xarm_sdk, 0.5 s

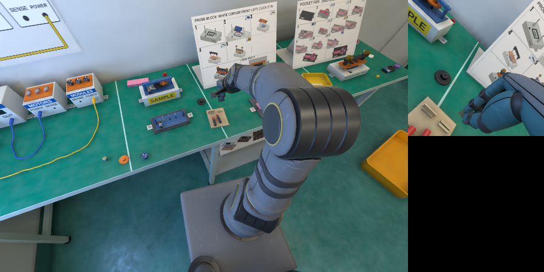R 486 -44 90, 0 0 -100, 100 -1 0, 0, tips 13 33 104, 18 42 105, 3 42 106. Base. Camera 7 143 602, 52 -13 -84, -23 -97 0
arm.set_servo_cartesian([486.1, -43.9, 89.5, 179.8, 0.0, 89.3])
arm.set_gripper_position(0)
arm.move_thumb(12.9, 32.9, 104.4)
arm.move_index(18.5, 42.2, 105.5)
arm.move_middle(3.3, 42.4, 106.1)
base.move(0.0, 0.0, 0.0)

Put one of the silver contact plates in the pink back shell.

arm.set_servo_cartesian([486.2, -54.7, 90.4, 179.5, 1.0, 84.3])
arm.move_thumb(13.0, 41.3, 101.8)
arm.move_index(16.9, 36.9, 103.6)
arm.move_middle(3.9, 39.3, 104.8)
